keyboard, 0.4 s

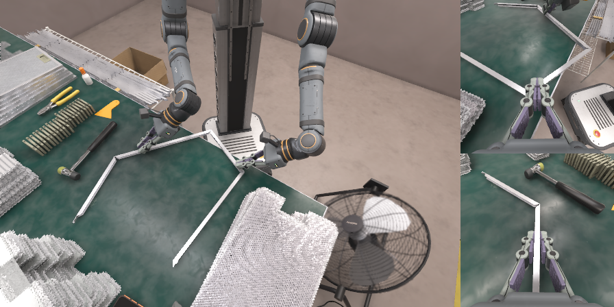R -288 650 464, -72 64 -28, -36 0 93, 10. L 45 648 397, -82 57 5, 6 0 100, 0. Camera 1436, 1 83 56, 100 -1 0

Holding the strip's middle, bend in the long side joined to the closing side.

R> d15 s28 q8 x10
